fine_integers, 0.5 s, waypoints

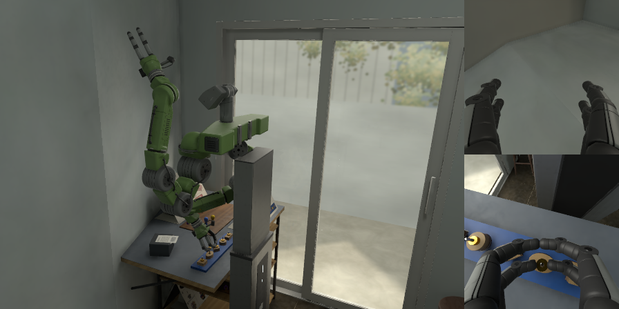R 127 -55 74, -53 -17 -83, -31 95 0, 0, tips 18 -9 130, 18 4 130, -18 16 130, -18 -16 130. L 262 287 1102, 66 -31 68, 26 -76 -60, 126, tips 18 74 147, 18 -74 147, -18 -74 147, -18 74 147. Base. Camera -709 1454 1099, 42 -86 -28, -90 -44 2
12695,-5455,7369,4035,-25228,1205,0,1842,-868,13020,1842,422,13029,-1842,1586,13010,-1842,-1555,13027,26171,28725,110157,-8402,7048,-24321,12610,1842,7397,14660,1842,-7395,14661,-1842,-7394,14661,-1842,7401,14658,0,0,0

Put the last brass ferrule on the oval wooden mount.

12770,-5486,5281,4026,-25232,1207,0,1842,-715,12941,1842,139,12889,-1842,1269,12903,-1842,-1227,12918,26181,28718,110156,-8412,7058,-24316,12610,1842,7401,14657,1842,-7408,14653,-1842,-7408,14653,-1842,7409,14653,-6,10,1
